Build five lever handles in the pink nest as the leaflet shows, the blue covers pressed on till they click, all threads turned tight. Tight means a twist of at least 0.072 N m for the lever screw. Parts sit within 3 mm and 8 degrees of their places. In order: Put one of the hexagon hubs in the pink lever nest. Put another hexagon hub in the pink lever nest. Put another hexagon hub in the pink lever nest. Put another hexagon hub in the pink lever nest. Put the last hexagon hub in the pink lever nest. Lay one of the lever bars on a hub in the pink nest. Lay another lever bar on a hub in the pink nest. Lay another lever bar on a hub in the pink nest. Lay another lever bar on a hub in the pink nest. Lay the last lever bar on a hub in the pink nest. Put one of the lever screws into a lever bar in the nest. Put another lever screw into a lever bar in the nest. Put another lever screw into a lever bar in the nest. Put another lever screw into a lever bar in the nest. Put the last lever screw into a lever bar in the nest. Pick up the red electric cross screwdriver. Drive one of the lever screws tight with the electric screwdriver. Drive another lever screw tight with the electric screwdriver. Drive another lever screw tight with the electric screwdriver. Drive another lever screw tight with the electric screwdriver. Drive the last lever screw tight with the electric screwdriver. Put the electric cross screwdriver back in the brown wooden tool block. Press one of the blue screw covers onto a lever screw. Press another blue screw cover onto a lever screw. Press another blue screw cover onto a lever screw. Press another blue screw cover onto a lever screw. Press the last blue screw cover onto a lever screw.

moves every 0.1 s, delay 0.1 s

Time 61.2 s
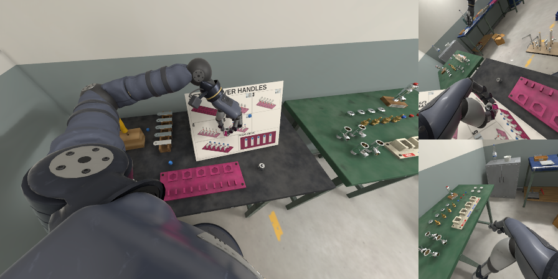C553 R708586257475573563597517519096t515488623i521606624m504606625r487607622l472604602e629575186 L517604332499600500403499526013t515469624i523444625m506438625r490457556l478458551e417569333 E535552

L506552466500502499500e500516496
L505548469500502500500
L504543474
L503532481500501500500
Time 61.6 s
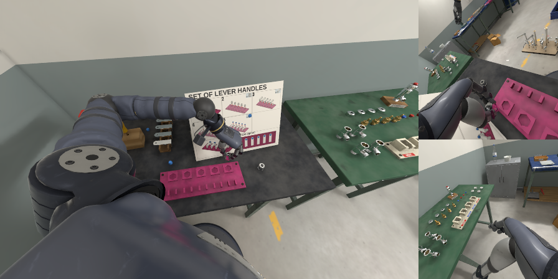C553 R708586257475573563597517519096t515488623i521606624m504606625r487607622l472604602e629575186 L520625318499600500404499528013t515469624i523444625m506438625r490457556l478458551e418576332 E535552

L502521488
L501510494
hold
hold
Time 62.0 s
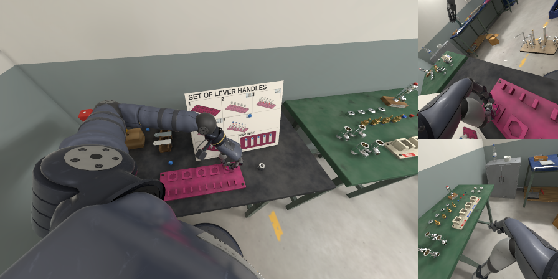C553 R708586256475573563597517519096t515488623i521606624m504606625r487607622l472604602e629574186 L521633313500600500404500529013t515469624i523444625m506438625r490457556l478458551e419581330 E535552

L500499500
hold
L500500500501501499500
L499501500502503499500i499506498
L499502500503504499500
L500503500
